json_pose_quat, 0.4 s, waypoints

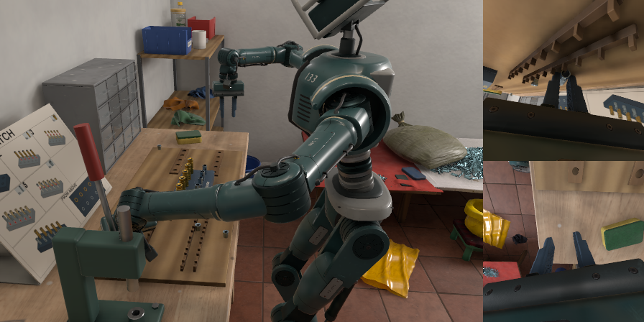R 367 -338 133, 0 0 -100, 97 25 0, 32. L 558 305 32, 35 -58 -74, 85 53 -1, 13. Base. Camera 252 1066 598, 4 -90 -42, -100 -5 3
{"right": {"position": [0.367, -0.338, 0.133], "rotation": [0.001, -0.611, -0.792, -0.001], "gripper": 0.032}, "left": {"position": [0.558, 0.305, 0.032], "rotation": [0.313, 0.452, 0.815, -0.180], "gripper": 0.013}, "base": [0.000, 0.000, 0.000]}

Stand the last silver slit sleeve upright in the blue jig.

{"left": {"position": [0.534, 0.277, 0.069], "rotation": [0.300, 0.547, 0.776, -0.094], "gripper": 0.000}}
